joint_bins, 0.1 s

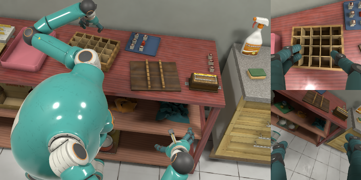R joints 68 52 -15 116 104 -80 36, 440 -54 1027, -2 80 -60, 86 32 40, 126, tips 0 -75 146, 12 74 147, -12 74 147. L joints -61 30 105 136 -97 102 -42, -20 610 1050, -5 51 -86, 97 -19 -17, 66, tips 0 42 146, 12 -41 147, -12 -41 147. Torso joints 412. Base. Camera 282 -751 1998, -2 70 -72, 99 9 7

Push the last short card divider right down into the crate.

128 128 128 128 128 128 128 255 128 128 128 128 128 128 128 128 128 128 127 130 129 128 128 128 133 128 128 128 128 128 128 128 128 128 128 128 128 128
